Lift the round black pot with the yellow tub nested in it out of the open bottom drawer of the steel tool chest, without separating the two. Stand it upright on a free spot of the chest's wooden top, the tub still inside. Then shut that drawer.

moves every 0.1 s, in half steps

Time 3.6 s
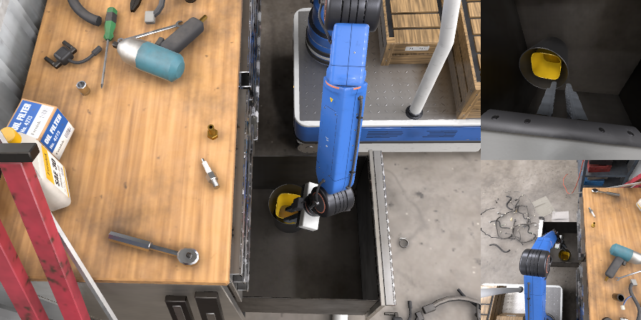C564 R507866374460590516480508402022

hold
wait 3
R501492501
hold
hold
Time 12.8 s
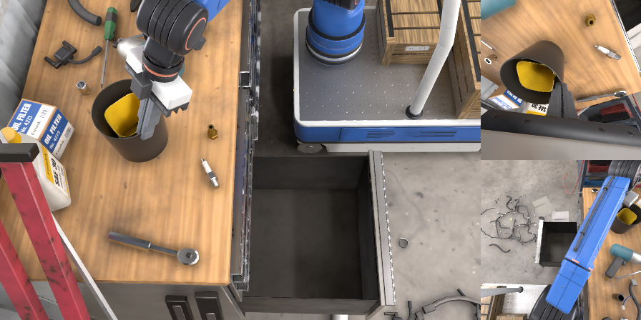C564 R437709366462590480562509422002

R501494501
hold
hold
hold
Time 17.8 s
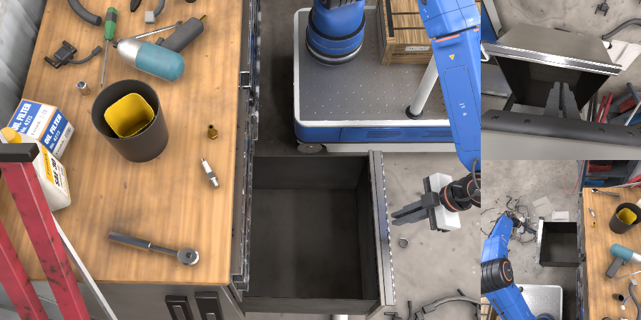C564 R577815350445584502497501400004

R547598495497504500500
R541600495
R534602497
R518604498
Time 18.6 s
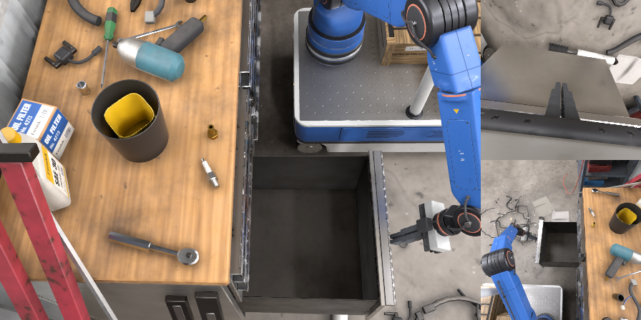C564 R582856348445584503495500400004

R452510503
R460498500
R465496502
R467494502
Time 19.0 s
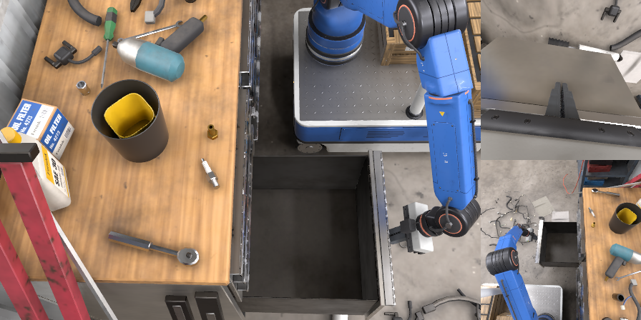C564 R572859349446584502496500400004

R459496502
R443496504
R425496502
R404496504
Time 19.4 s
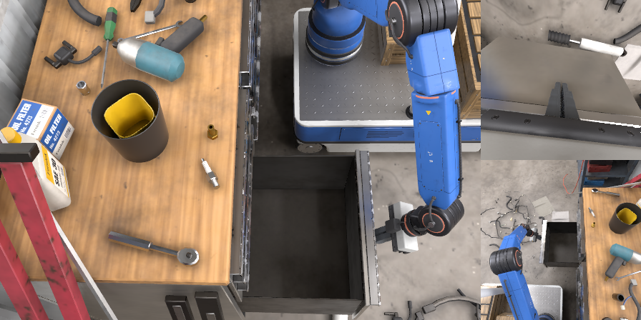C564 R561859349446584502496500400004

R390494504
R384494504
R384494504
R384494504
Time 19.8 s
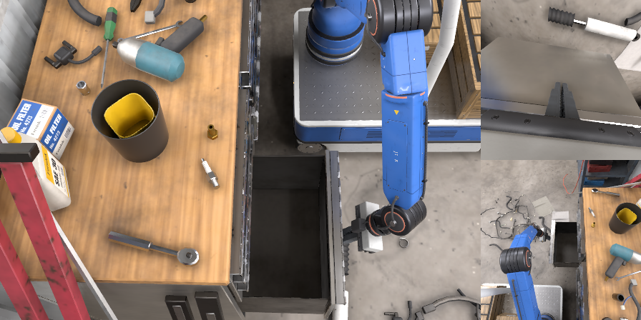C564 R540859350446584502496500400004

R383494503
R383494503
R384494504
R384494504
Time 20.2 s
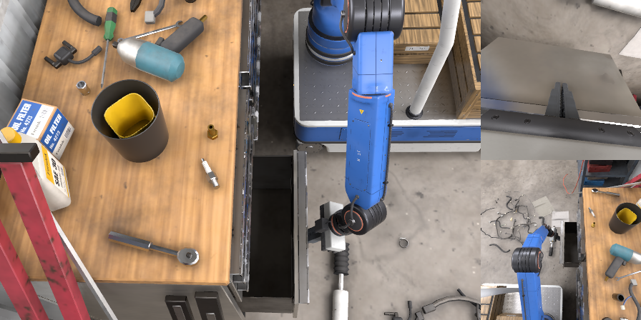C564 R513859352446584502496500400004

R388494503
R397494503
R408492503
R425492502
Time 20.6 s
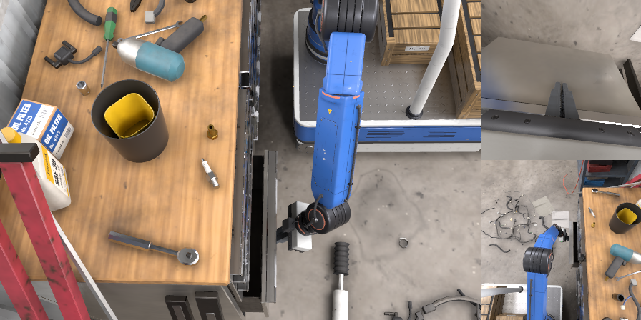C564 R492859353446584503496500400004

R439492502
R456494502
R469494500
hold
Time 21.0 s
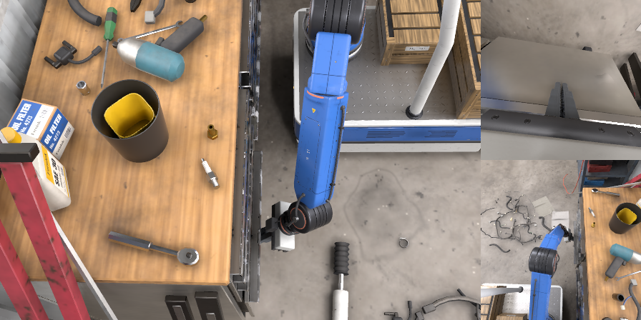C564 R482859353446584502496500400004

hold
hold
R497494500
R494494500
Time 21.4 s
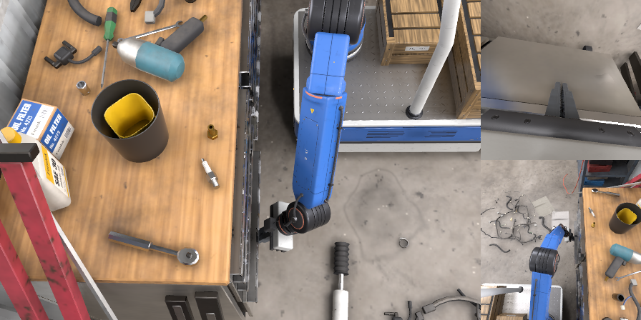C564 R481859353446584502496500400004

R490494502
R489494500
R490494502
R492494500
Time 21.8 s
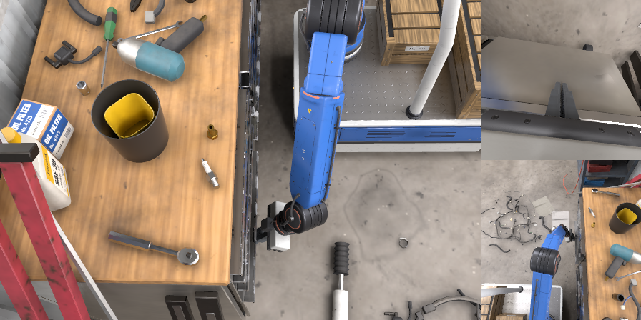C564 R479859353446584502496500400004

R492494500
R493494502
R493494502
R492494500
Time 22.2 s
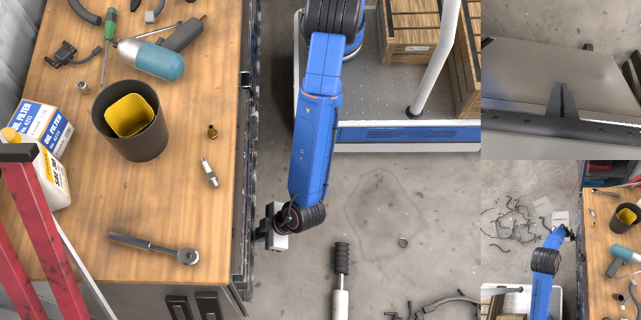C564 R478859353446584502496500400004

R492494500
R501496501500500500500
R500496500500500503500
hold
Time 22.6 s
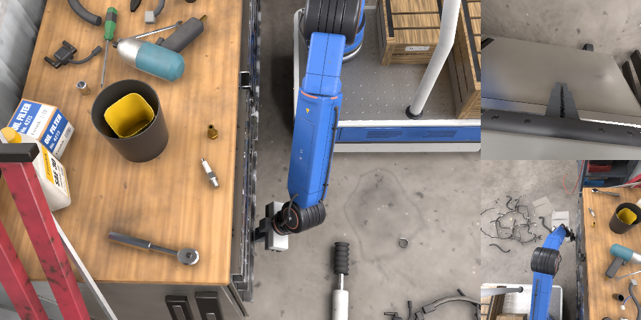C564 R478859353446584503495500400004

R500494500
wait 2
R517494500
R537494500499500501539
R561488498
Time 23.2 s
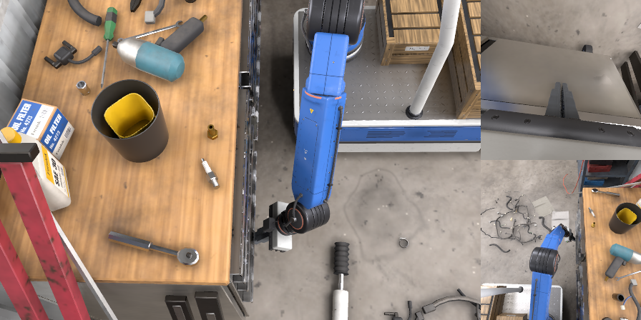C564 R481859353446584502496500400004

R576482499500500500540
R585470499500500500540
R583460498500500500540
R578454498500500500540
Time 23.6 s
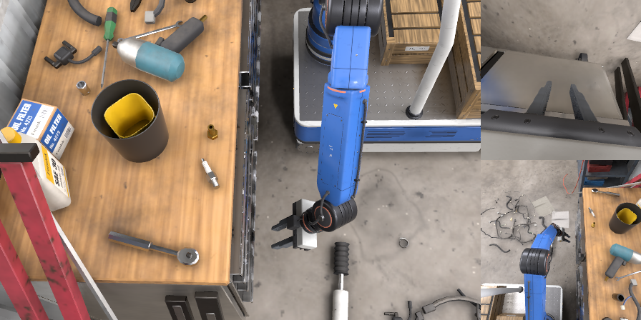C564 R499853352445584502496499400044

R568458499501500499540
R548468499501500499540
R533476498500500500540
R517486500500500500540
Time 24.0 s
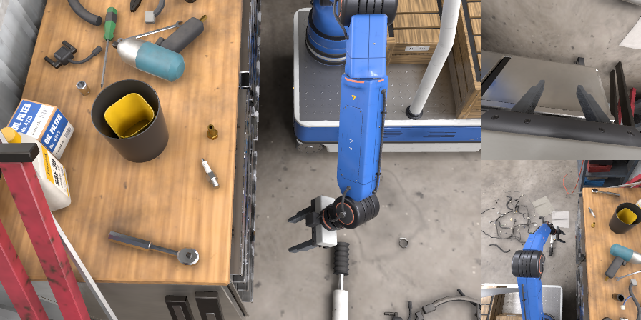C564 R509847352445584502496500400077

R507492501500500500540
R501496501500500500526
R500496500
hold
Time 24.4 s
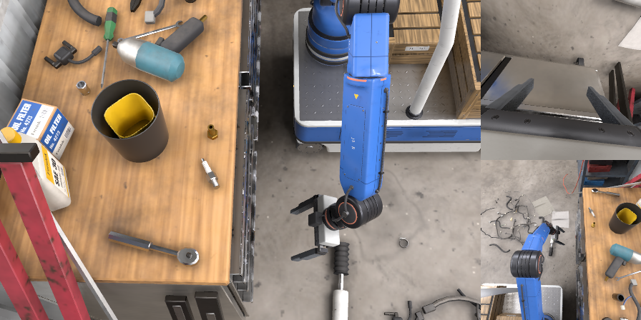C564 R511846352445584502496500400128

hold
hold
hold
hold
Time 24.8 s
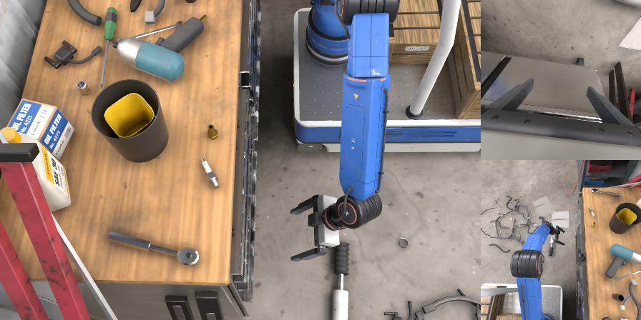C564 R511846352445584502496500400128

hold
hold
hold
hold
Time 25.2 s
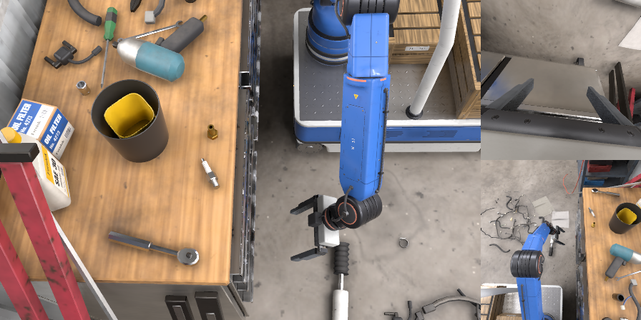C564 R511846352445584502496500400128

done
